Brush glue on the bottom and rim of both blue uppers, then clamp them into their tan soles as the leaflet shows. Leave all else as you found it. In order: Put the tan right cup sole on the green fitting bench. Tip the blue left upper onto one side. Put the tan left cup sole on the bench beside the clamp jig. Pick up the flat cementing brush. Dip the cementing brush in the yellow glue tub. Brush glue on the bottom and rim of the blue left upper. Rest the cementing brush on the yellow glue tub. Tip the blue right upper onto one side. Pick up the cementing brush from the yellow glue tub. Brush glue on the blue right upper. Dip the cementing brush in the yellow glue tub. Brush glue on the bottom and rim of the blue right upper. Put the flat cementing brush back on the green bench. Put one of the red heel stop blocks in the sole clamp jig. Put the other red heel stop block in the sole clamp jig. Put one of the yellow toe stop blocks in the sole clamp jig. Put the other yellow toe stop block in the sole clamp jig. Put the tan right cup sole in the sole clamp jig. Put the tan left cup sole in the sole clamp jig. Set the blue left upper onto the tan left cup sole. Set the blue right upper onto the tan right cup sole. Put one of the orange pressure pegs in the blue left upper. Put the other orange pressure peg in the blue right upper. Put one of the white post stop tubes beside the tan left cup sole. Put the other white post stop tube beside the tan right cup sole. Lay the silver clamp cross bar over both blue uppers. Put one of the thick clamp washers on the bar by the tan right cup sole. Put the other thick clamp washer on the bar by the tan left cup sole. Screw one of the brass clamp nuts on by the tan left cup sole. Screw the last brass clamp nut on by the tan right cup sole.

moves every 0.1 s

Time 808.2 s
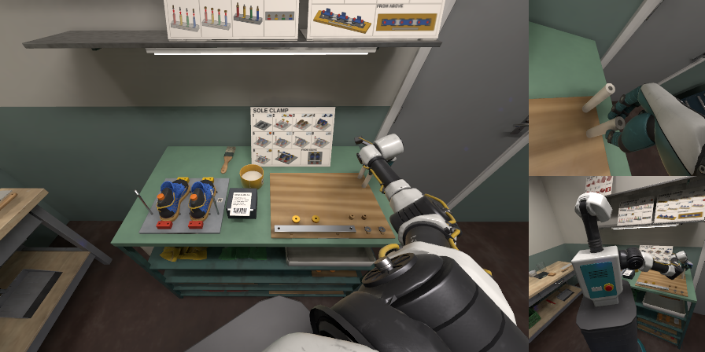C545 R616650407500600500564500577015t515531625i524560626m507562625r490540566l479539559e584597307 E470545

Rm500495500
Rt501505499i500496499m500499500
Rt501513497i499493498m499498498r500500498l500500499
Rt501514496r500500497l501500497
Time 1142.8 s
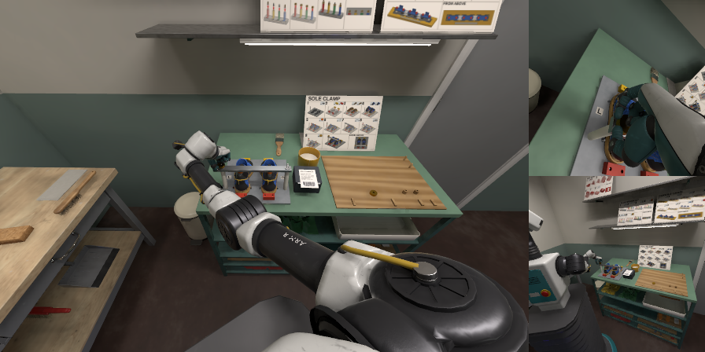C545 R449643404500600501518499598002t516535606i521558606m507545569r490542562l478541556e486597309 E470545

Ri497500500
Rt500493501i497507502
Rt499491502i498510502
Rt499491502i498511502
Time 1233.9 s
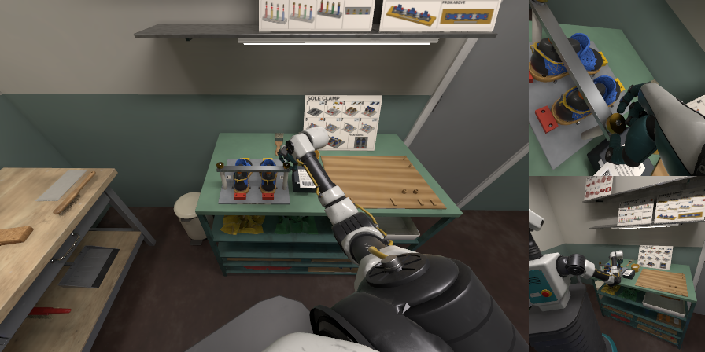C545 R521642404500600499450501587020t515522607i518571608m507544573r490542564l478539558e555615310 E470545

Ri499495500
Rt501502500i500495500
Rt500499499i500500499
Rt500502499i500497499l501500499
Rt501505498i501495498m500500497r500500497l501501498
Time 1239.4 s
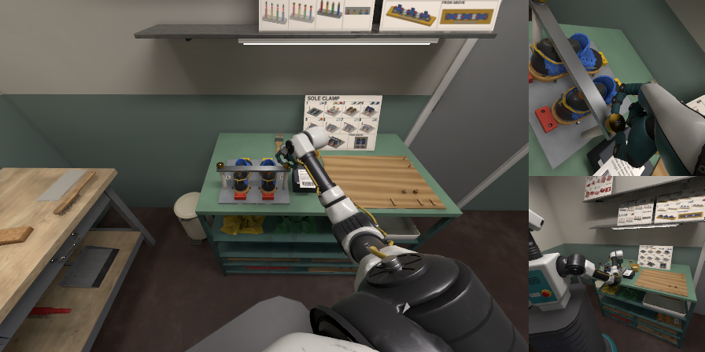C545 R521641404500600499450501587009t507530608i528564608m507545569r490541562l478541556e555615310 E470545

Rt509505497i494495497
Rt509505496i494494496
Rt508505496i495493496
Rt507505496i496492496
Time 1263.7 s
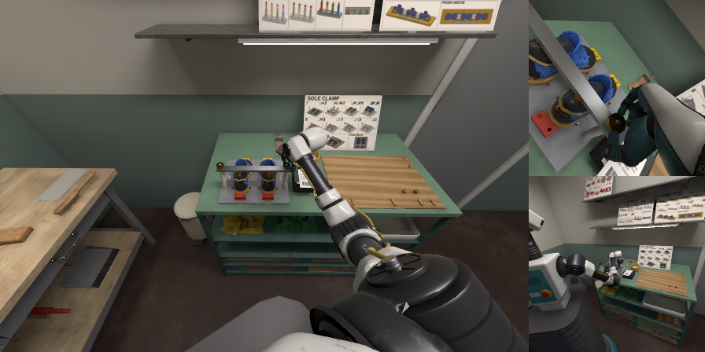C545 R521642404499600499461501592015t517525606i517567608m507543569r490540561l479539555e553617309 E470545

Rt500503499m500500497l501501498
Ri501495498m500500497r500501498
R499498499t500504498m500500497r500501498l500501498
Rt500505498i501494498m500501498r500501498
Ri501493497m500501498r500501498l500501498
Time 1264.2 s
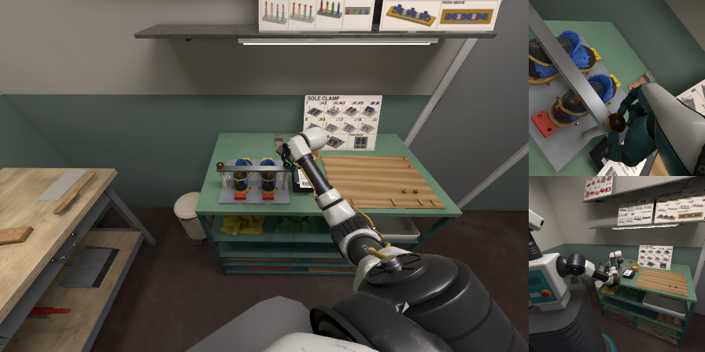C545 R521642404499600499461501592015t517525607i517567608m507544565r490542558l479541552e553617309 E470545

Rt500506498r500501498
Rm500501498l500501499
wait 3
R500498499500501500500
R499498499500504500500
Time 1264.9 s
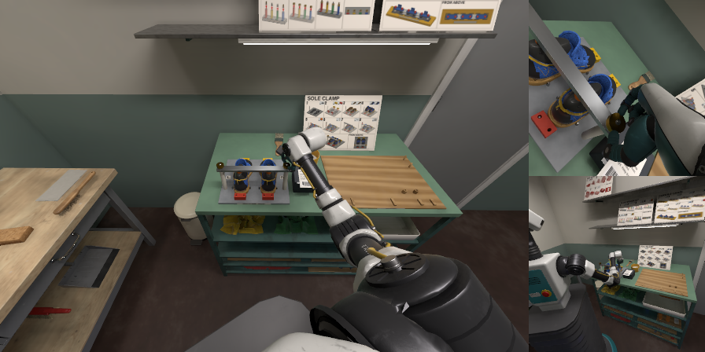C545 R521642404499600499462501592016t517525607i517567608m507545562r490542556l478542551e553617309 E470545

R499498499500508500500
R499498498500509500500
R499498498500509500500
R499498499500509500500
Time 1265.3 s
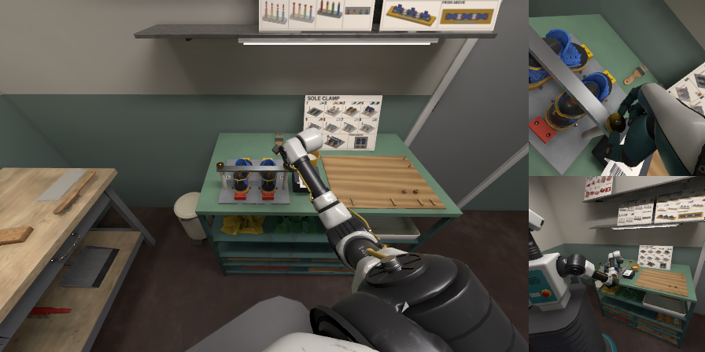C545 R521642404499600499474501596015t516526607i517566607m507545562r490542556l478542551e551618308 E470545

R500498499500509499500
R500498499501509499500
R499498499500509500500
R499498499500510500500
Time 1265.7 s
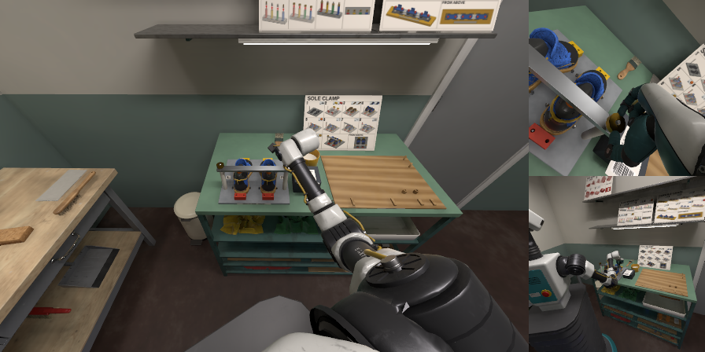C545 R522642404499600499486501599015t516526607i518566607m507545562r490542556l478542551e548619308 E470545

R499499498500510500500
R499499498500509500500
R499499498500508500500
R500498499500507499500
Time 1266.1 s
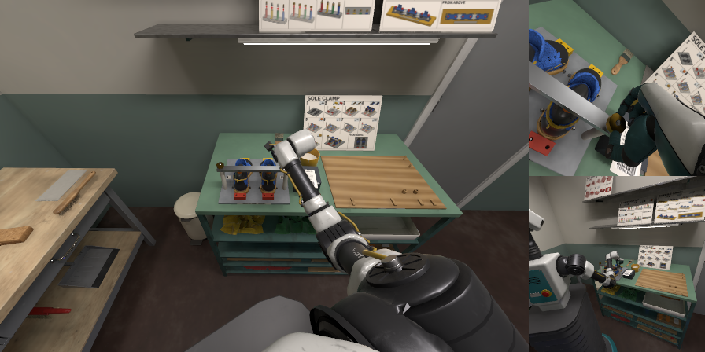C545 R522642404499600499499501600015t515526607i518566607m507545562r490542556l478542551e545620307 E470545

R500498499500505499500t504506498
R500498499500503500500
R500498499500503500500
R500498499500499500500
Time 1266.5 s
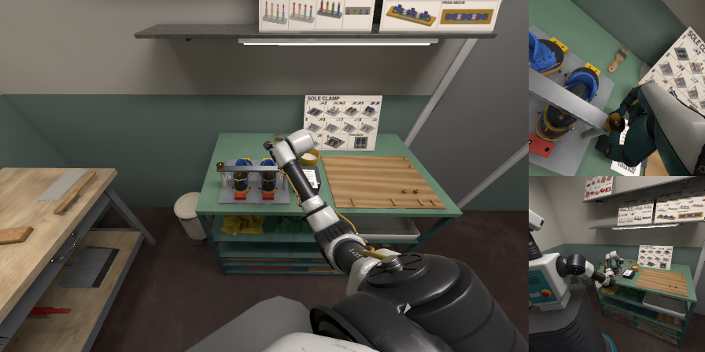C545 R522642404499600499503501600015t516526607i518566607m507545562r490542556l478542551e543620307 E470545

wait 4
Rt501503499i500496499
Rt500501500i500499500
Rt500498500i500502500
Rt500495501i500504500
Rt500495500i500504500
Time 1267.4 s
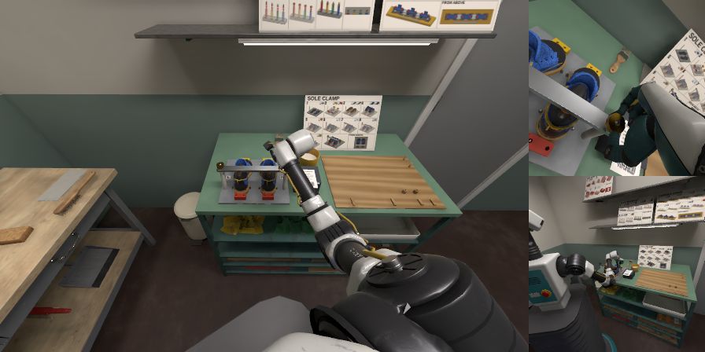C545 R522641404499600499501501600018t516524607i517568608m507545562r490542556l478542551e544620307 E470545

hold
Rt500500499i499502500m500499505r500499504l500500502
Rm500499506l501498505
Rm500500506r500497505l500499503
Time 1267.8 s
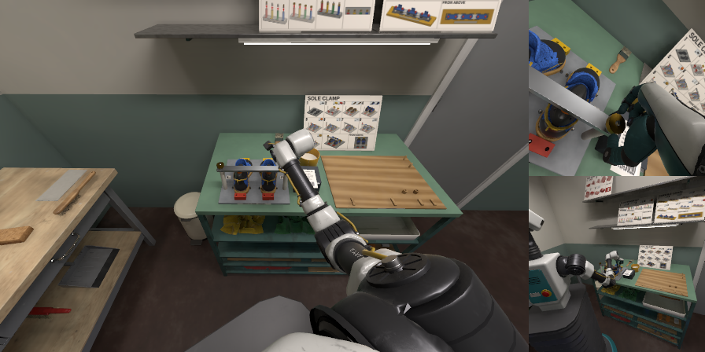C545 R522642404499600499501501600022t516521607i517571608m507544566r490541559l478541553e544620307 E470545

Rm500500506r500499505l501498505
Rm500500505r500499505l500499504
Rm500499504r500501503l501498503
Rr500500502l500500502
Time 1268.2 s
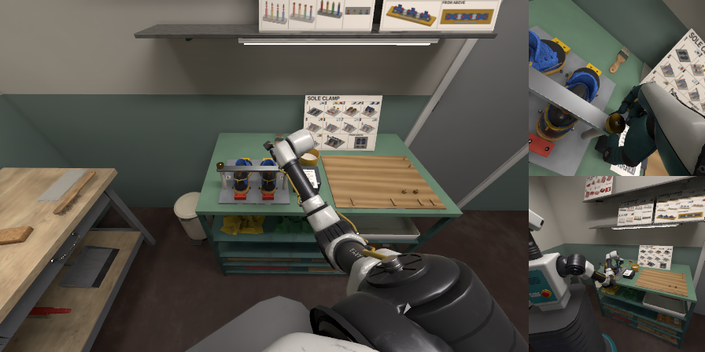C545 R522642404499600499501501600021t516521607i517572608m507544573r490540565l479539559e544620307 E470545

Rt501505500i501495500m500500501l500500501
hold
Ri501495500
Rt500498500i501495500
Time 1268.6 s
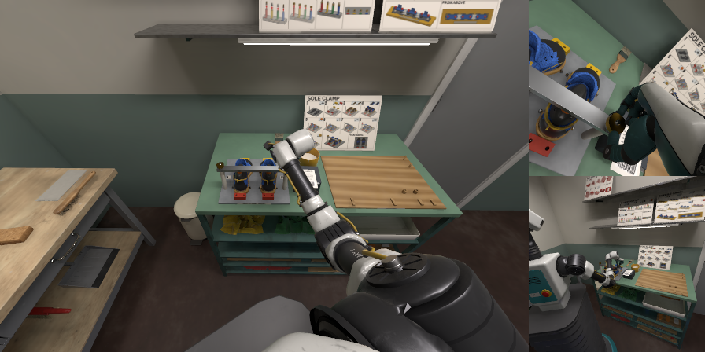C545 R522642404499600499501501600016t517525607i518567608m507544574r490540566l478539559e544620307 E470545

Rt500500499i500498499
Rt500507497i501493496m500500498r500501498l500500498
Rt501514495i502488494m500500497r500500497l501500497
R499498498t501511497i502491496m500500497
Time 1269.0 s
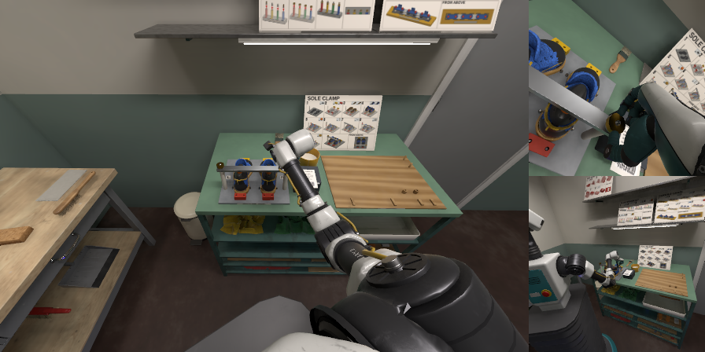C545 R522642404499600499501501600015t517525606i518566607m507544572r490540563l479539557e544620307 E470545

Rt501513496i502488495m500500497r500500497l501501497
Rt501513495i502486494m500500497r500500497
Rt501514494m500500497l500500498
Rt502516493i503484492m500500497r500500497l500500498
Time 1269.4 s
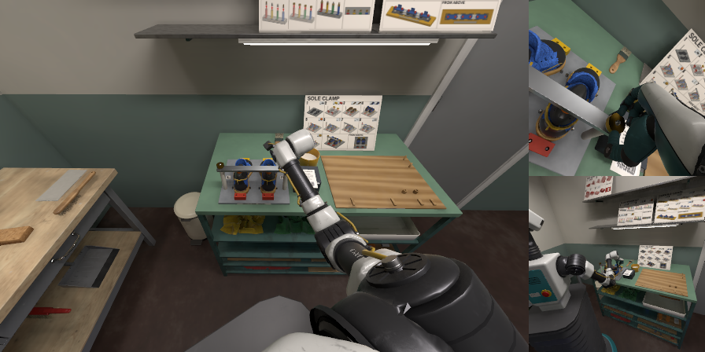C545 R522642404499600499501501600014t517526607i517566608m507544568r491540560l479540555e544620307 E470545

R499499499500502500500i503483491m500500497l500500498
R499499499500505500500m500500497r500501497l500501498
R499498499500507499500m500500497l500501498
R500498499500507499500
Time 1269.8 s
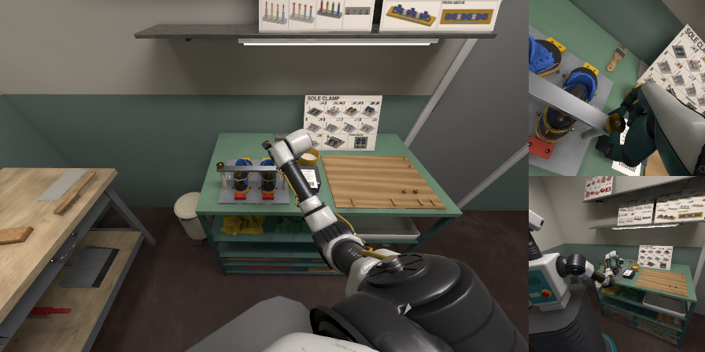C545 R522641404500600499507501600014t516526607i517566608m507544564r491541557l479541552e542621307 E470545

R500499499500508500500m500501498r499501499l500501499
R500499499500508500500
R500499499500507500500
R500499499500505500500t504516493r500501499
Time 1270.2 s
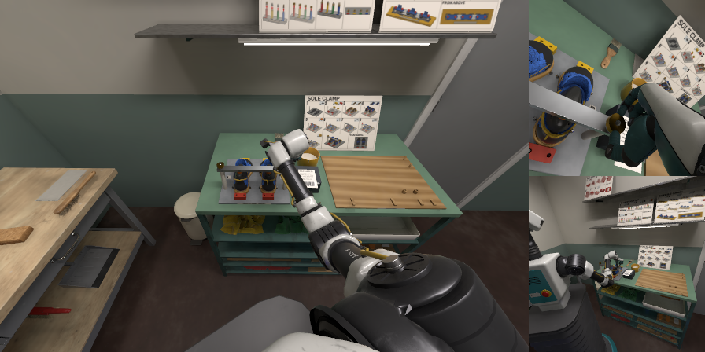C545 R522641404499600500516501599015t515526607i517566608m507545563r490542557l478542551e540621307 E470545

R500499499500504500500
R500499499500504500500
hold
R500499499500503499500
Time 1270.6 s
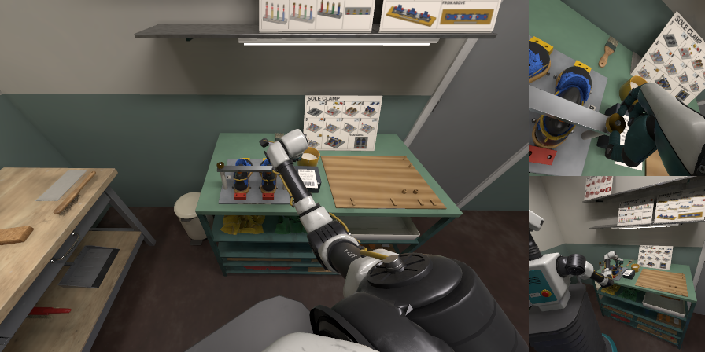C545 R522641404499600499519501598015t515526607i517566608m507545563r490542556l478542551e539621308 E470545

R500499499500504499500
R500499499500504500500
R500499499500503500500
R500499499500503500500
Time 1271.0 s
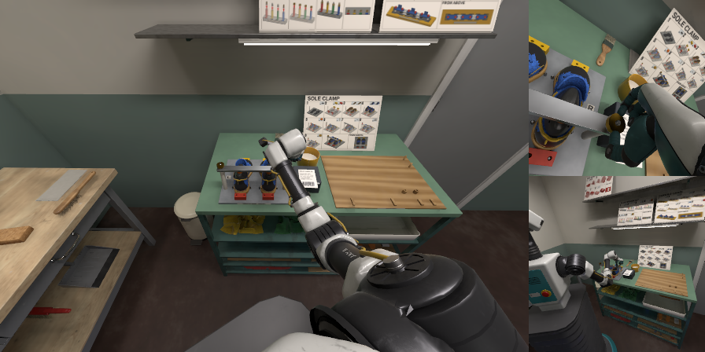C545 R522641404499600499523501597015t515526607i517566608m507545563r490542556l478542551e538621308 E470545

R500499499500503500500
R500499499500503500500
R500499499500504500500
R500499499500504500500
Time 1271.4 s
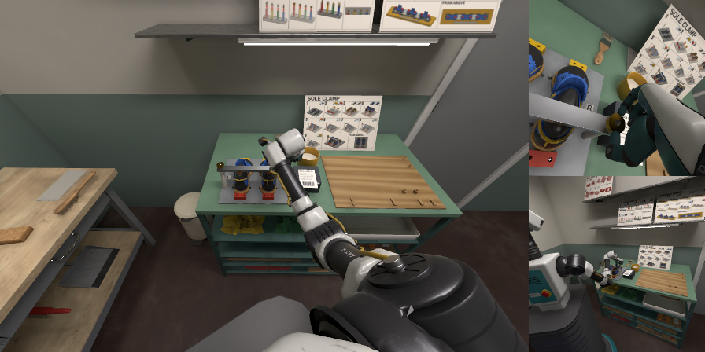C545 R522641404499600499527501596015t515526607i517566608m507545563r490542556l478542551e537621308 E470545

R500499499500503500500
R500499499500503499500
R500499499500504499500
R499499499501504500500
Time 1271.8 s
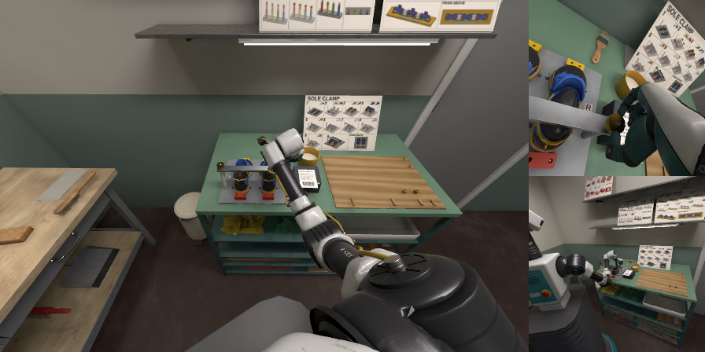C545 R522641404500600499530501595015t514526607i517566608m507545563r490542556l478542551e536621308 E470545

R500499499501504500500
R500499499500506500500t506517493r500501500
R500499499500508500500
R499499499500508500500
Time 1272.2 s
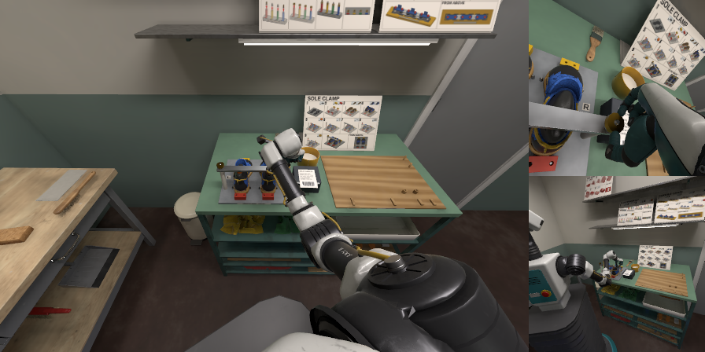C545 R522641404499600499538501593015t515525607i517566608m507545563r490543556l478542551e534621308 E470545

R498499499500508500500
R498499499500508500500
R498499500500508500500
R497499500501507500500
